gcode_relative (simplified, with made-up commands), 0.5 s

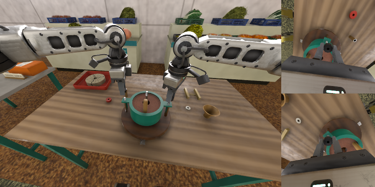R 428 -107 156, 0 0 -100, -82 58 0, 27. L 448 105 173, 0 0 -100, 100 8 0, 28. Base. Head 3 41. Camera 124 5 438, 75 5 -66, 6 -100 0

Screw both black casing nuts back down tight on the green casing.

T1 G91 G1 X0.0 Y0.0 Z0.0 A0.0 B0.0 C0.0 S0.0
T2 G91 G1 X-3.6 Y-3.3 Z-14.5 A0.0 B-0.1 C3.5 S0.0
